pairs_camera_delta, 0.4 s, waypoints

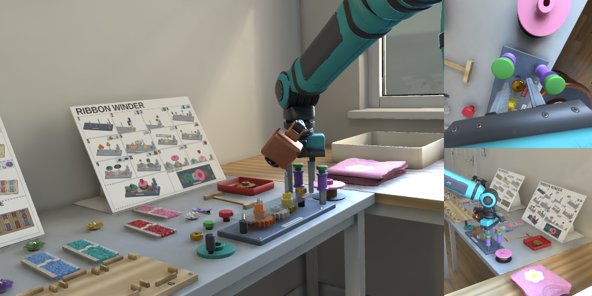R 181 90 1056, 6 99 15, 98 -3 -17, 35. Camera 311, -6 -99 -15

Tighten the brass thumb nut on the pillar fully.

position x=+0 y=-1 z=+0 rotation rx=-0.3 ry=-1.2 rz=-0.2 grip=-35
